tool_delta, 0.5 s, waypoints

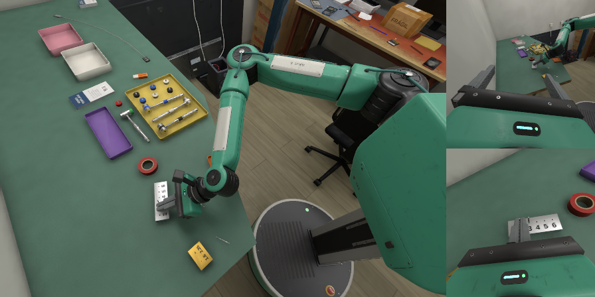R -139 603 174, -81 57 -16, -20 -1 98, 1. L -35 356 -272, -42 13 90, 87 33 36, 110. Camera 1524, 5 84 53, 100 -6 0

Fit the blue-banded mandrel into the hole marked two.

R498500501500500500515 L500500500500500500500
